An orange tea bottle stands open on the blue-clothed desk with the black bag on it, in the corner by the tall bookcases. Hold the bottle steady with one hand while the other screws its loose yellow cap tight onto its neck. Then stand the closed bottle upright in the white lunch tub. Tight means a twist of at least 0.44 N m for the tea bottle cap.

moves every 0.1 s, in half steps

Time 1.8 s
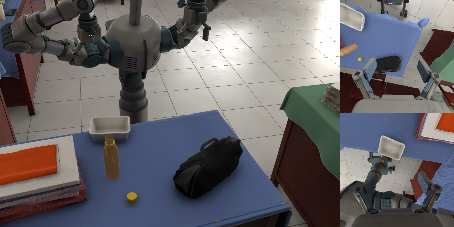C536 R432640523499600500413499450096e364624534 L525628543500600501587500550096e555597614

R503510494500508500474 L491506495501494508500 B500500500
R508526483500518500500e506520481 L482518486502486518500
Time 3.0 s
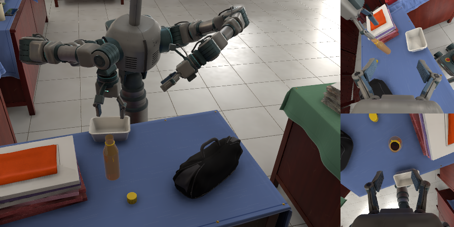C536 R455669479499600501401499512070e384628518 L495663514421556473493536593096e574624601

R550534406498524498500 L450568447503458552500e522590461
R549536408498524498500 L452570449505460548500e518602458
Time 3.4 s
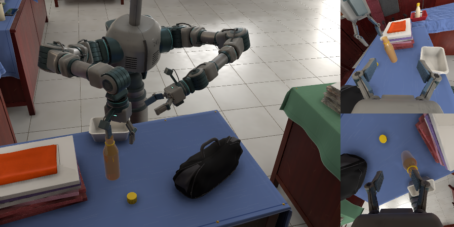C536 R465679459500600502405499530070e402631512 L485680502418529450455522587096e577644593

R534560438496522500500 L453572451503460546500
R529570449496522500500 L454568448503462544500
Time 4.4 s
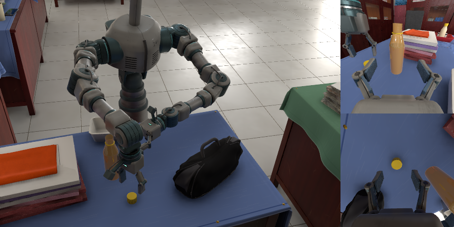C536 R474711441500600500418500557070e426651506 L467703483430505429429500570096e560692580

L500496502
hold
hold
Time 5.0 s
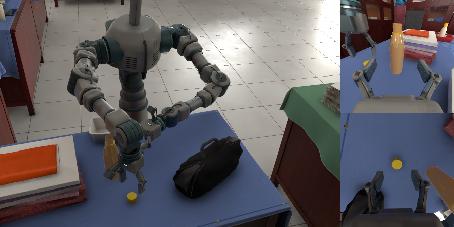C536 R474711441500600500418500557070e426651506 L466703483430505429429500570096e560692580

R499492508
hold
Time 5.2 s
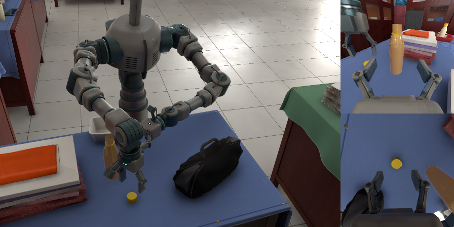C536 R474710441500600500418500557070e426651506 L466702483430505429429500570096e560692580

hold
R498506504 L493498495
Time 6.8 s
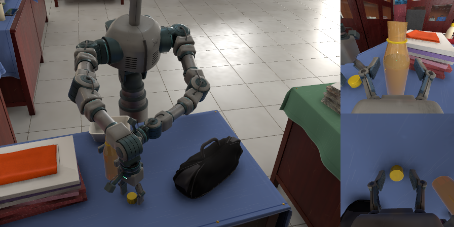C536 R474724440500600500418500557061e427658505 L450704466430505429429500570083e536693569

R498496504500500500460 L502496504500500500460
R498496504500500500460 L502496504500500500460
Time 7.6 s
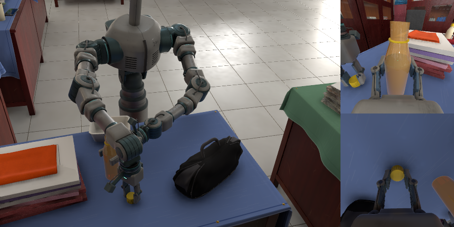C536 R474724440500600500418500557032e427658505 L450704466430505429429500570052e536694570

hold
hold
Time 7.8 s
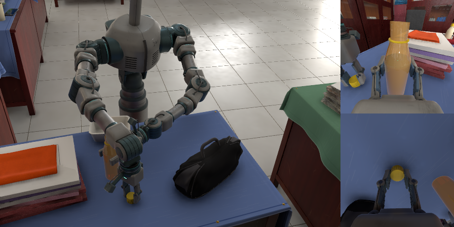C536 R474724440500600500418500557032e427659505 L450704466430505429429500570052e536694570

R499488506500498500500
R497472506500494500500
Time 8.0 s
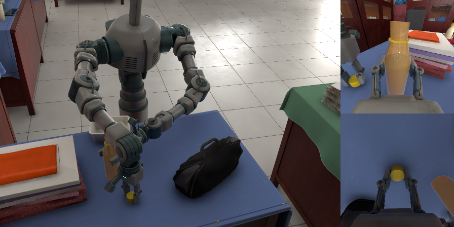C536 R474723440500600500417500556032e427658505 L450704466430505429429500570052e536693569

R495444509498486500500
R492422515500480500500
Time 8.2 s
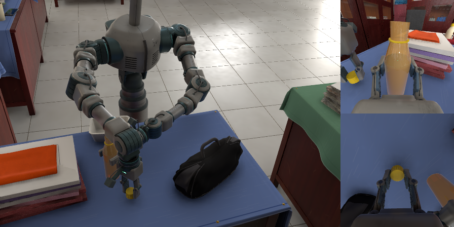C536 R473716441500600500414500550032e425655506 L450704466430505429429500570052e536693569

R486402522500468500500e485446506
R483388528500456502500e479440510
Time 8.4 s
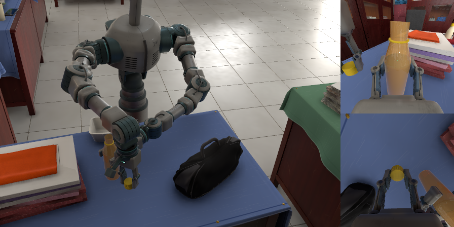C536 R471706443500600500408501538032e421649506 L450704466430505429429500570052e536693569

R477378535500444502500
R474376539502438500500
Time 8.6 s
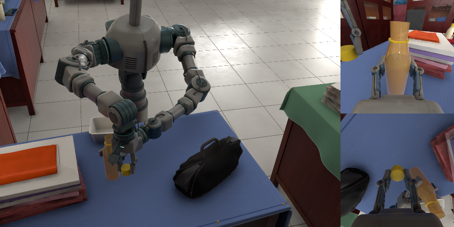C536 R469693447500600499401500517032e417642507 L450704466430505429429500570052e536694569

R468382542502436500500
R465396546500438502500
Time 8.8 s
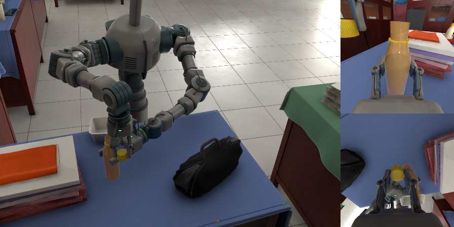C536 R466683450501600500400501499032e411636509 L450704466430505429429500570052e536694569

R461420554500444502500
R458446561502450502500
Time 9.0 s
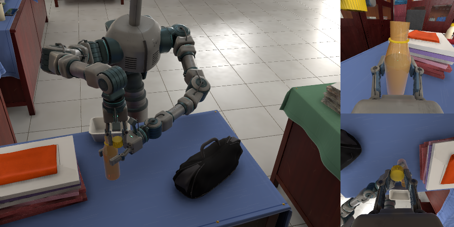C536 R461673457500600499404500473032e405632511 L450704466430505429429500570052e536694569

R458474561502458500500
R460494557502466500500e439500512
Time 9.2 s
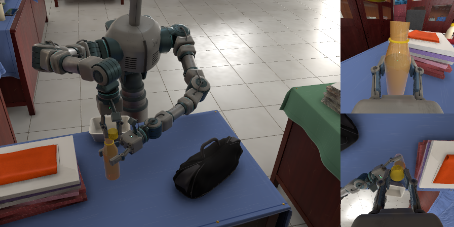C536 R456671463501600499409500459032e396631513 L450704466430505429429500570052e536694569

R468506544502476502500
R479508530502486502500
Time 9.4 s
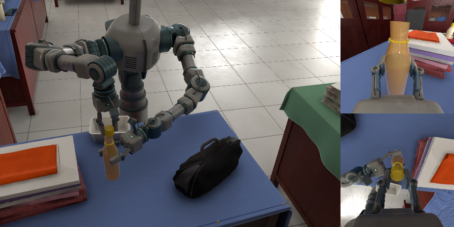C536 R453672467500600500412500452032e390631515 L450704466430505429429500570052e536693570

R492510517502492500500
R499508506
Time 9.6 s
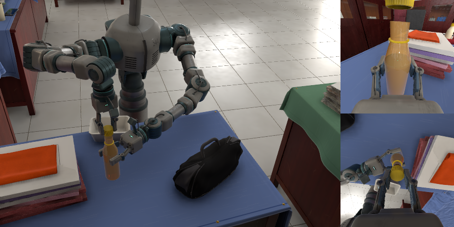C536 R452674469500600500414501450032e388632515 L450704466430505429429500570052e536693570

R500504504500500500500
hold
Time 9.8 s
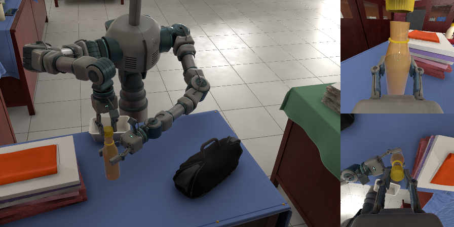C536 R452674469500600500413500450032e388632515 L450704466430505429429500570052e536693570

hold
hold
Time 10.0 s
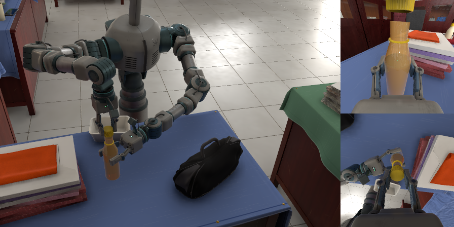C536 R452674469500600500413500450032e388632515 L450704466430505429429500570052e536694570

hold
hold
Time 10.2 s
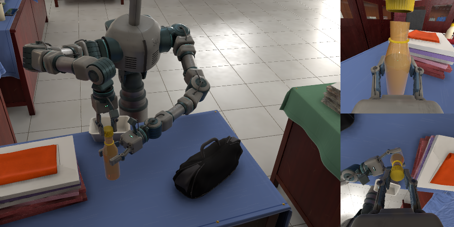C536 R452674469500600500413500450032e388632515 L450704466430505429429500570052e536694570

R502498500
hold
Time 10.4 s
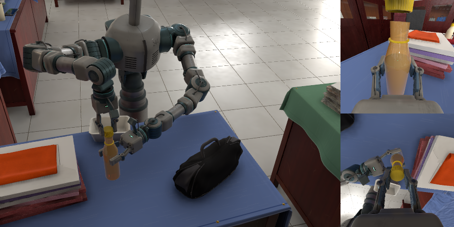C536 R452675468500600500413500450032e388632515 L450704466430505429429500570052e536694570

hold
hold
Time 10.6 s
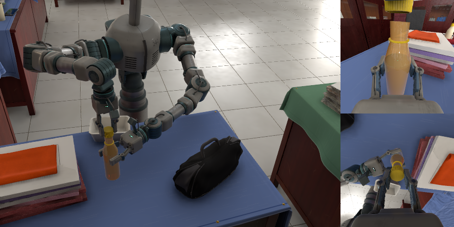C536 R452675468500600500413500450032e388633515 L450704466430505429429500570052e536694570

R499498506
R499502506
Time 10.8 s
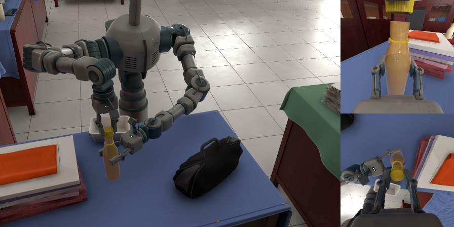C536 R452675469500600500413500450032e388633515 L450704466430505429429500570052e536694570

R500504504
R500508504
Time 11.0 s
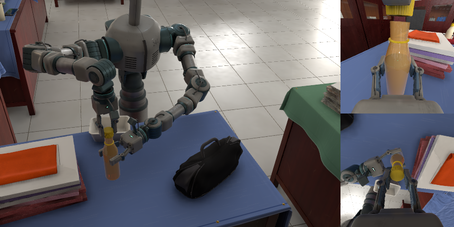C536 R452676469500600500413500450032e388633515 L450704466430505429429500570052e536693570

R500510504
R500510502
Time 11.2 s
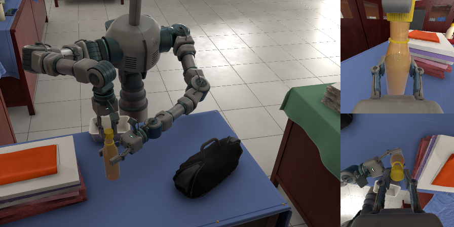C536 R452677469500600500413500450032e387634515 L450704466430505429429500570052e536693570

R500506502
hold
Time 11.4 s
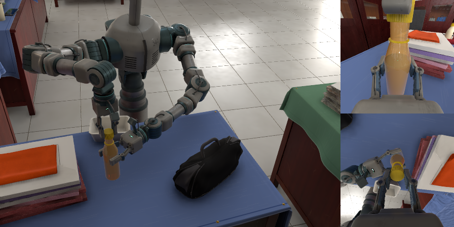C536 R452677469500600500413500450032e387634514 L450704466430505429429500570052e536694570

hold
R498496502
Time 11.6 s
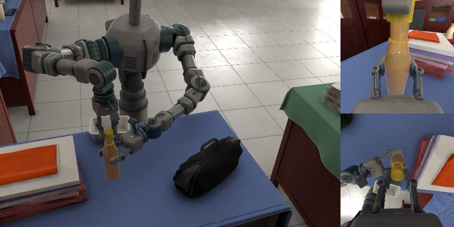C536 R452677469500600500413500450032e387634514 L450704466430505429429500570052e536694570

R498488504
hold
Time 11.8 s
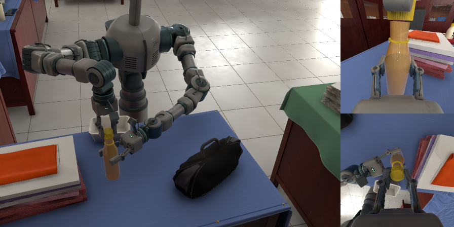C536 R452677469500600500413500450032e387634515 L450704466430505429429500570052e536693569

R500494504
R500504502
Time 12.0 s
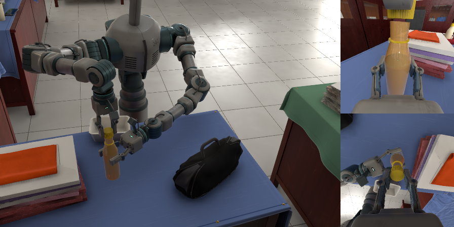C536 R452677469500600500413500450032e387634515 L450704466430505429429500570052e536694570

R500510502
hold
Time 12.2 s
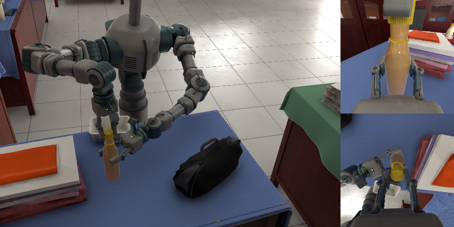C536 R452678469500600500413500450032e387634514 L450704466430505429429500570052e536693570

R500500504
hold
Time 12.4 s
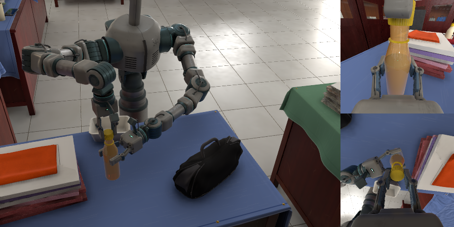C536 R452678469500600500413500450032e387634514 L450704466430505429429500570052e536693570

hold
R500506502
